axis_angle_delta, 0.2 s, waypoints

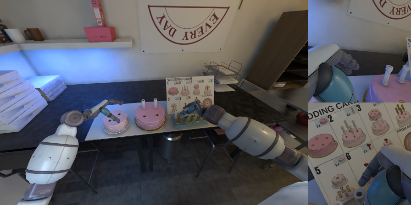R 668 -421 960, 55 48 -68, 65 -76 -1, 26, tips 21 25 153, 22 90 154, 8 54 93. L 753 33 1005, -2 -78 -63, -93 25 -28, 119, tips 21 14 152, 30 -130 154, 6 -130 154. Base. Head -18 37. Camera 189 -27 1474, 75 -25 -61, -32 -95 0

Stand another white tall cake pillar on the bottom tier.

right position: 0.0 0.0 0.0; gripper: 2.2; thumb: 0.0 0.4 0.0; index: 0.0 -0.3 0.0; middle: 0.0 0.0 0.0
left position: 0.0 0.0 0.0; thumb: 0.0 0.0 0.0; index: 0.0 0.0 0.0; middle: 0.0 0.0 0.0
base: 0.0 0.0 0.0
head: 0.1 0.0
